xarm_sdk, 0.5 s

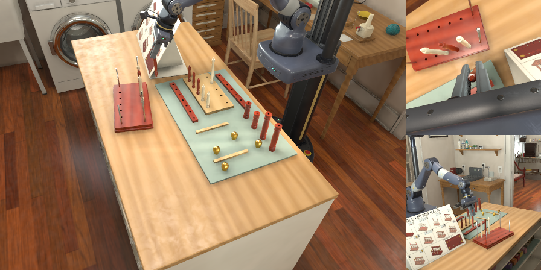R 719 -20 189, 37 -9 -92, -21 -98 1, 11. Base. Camera 1029 1100 891, -31 -63 -71, -91 41 4
arm.set_servo_cartesian([719.2, -19.8, 189.3, 179.4, -22.7, -12.1])
arm.set_gripper_position(89)
base.move(0.0, 0.0, 0.0)

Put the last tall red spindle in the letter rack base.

arm.set_servo_cartesian([738.1, -35.9, 159.7, 179.5, -22.9, -11.7])
arm.set_gripper_position(0)
base.move(0.0, 0.1, 0.0)
